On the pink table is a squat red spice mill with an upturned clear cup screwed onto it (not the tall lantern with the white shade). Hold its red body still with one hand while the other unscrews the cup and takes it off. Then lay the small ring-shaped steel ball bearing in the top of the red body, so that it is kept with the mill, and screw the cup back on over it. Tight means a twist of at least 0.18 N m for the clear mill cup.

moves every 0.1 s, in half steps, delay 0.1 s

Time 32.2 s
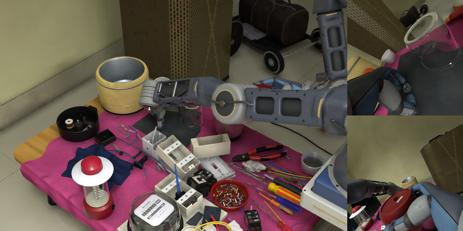C539 R555709524414517452451494587080t512490603i517586605m503585606r489584602e600633557 L483763563500600500496500400019t513484590i514441591m505464562r492466555e532684486

hold
Lt501498500i500501501
Lt501495500i500504501
Le503490508
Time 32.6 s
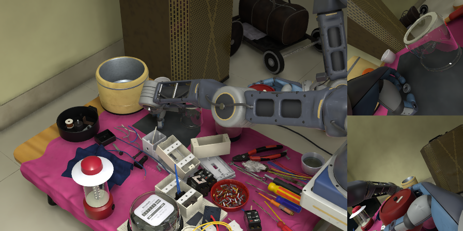C539 R555709524414517452451494587080t512490603i517586605m503585606r489584602e600633557 L483763563500600500496500400018t514483590i514441591m505464563r492466556e532686484

L504502498t500496500i500504501
Lt500497500i500504500
L502502496500502500500i500504500
Lt500503500i501505500
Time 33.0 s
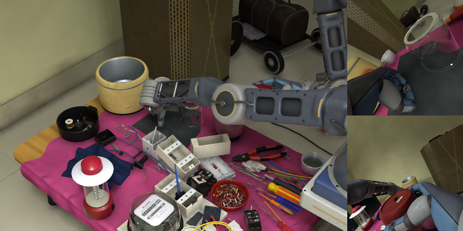C539 R555709524414517452451495587080t512490603i517586605m503585606r489584602e600633557 L483763564500600500496500400011t514478590i514444591m505464563r492466556e533685486

L502502496500500500500
Li501504501
Li500504501
Li500504501
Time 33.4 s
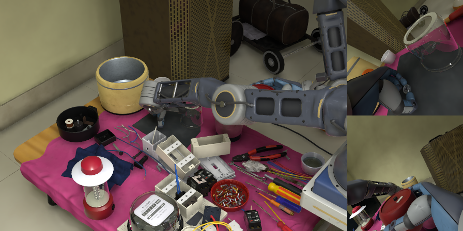C539 R555709524414517452451494587080t512490603i517586605m503585606r489584602e600633557 L483763564500600500496500400012t514480590i515448591m505464563r492466556e532685485

Li500505500
Li500505500
Li501505500
Lt500499500i500501500
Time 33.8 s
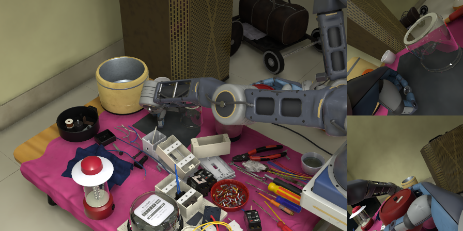C539 R555709524414517452451494587080t512490603i517586605m503585606r489584602e600633557 L483763564500600500496500400011t514481590i515452591m505464563r492466556e532685485

Lt500496499i500502499m500500499r500500499
Lt500493498i500504497m500500497r500500497
Li501505497
Lm500500497
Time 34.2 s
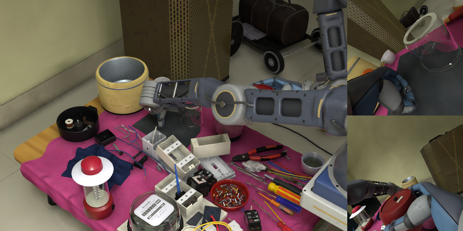C539 R555709524414517452451494587080t512490603i517586605m503585606r489584602e600633557 L483763563500600500496500400009t514479590i515451591m505463561r492466554e532685485

Lm500500497r500500498
Lr500500498e499518488
Le499508494
Lm500500497r500500498e506480516
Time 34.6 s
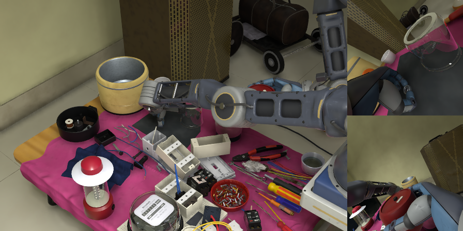C539 R555709524414517452451494587080t512490603i517586605m503585606r489584602e600633557 L483763563500600500496500400008t515478591i515451591m505463558r492466551e532686484

L504504498
hold
Lm500500498r500499498
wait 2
L502498498m500499499r500499498
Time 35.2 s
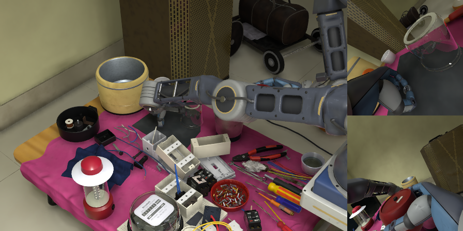C539 R555709524414517452451494587080t512490603i517586605m503585606r489584602e600633557 L483763563500600500496500400008t515478591i515451591m505463554r492465549e533684486

L500490498
L500484498
L500478500
L502472500
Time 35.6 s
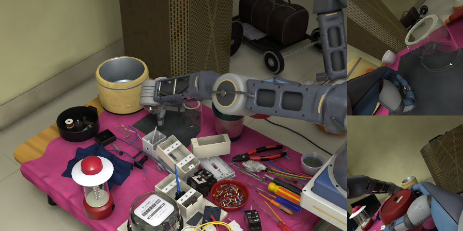C539 R555709524414517452451495587080t512490603i517586605m503585606r489584602e600633557 L483761563500600500496500400008t515477591i515450592m505462553r492464547e533679489

L502468500
L502474500
L502488498
hold
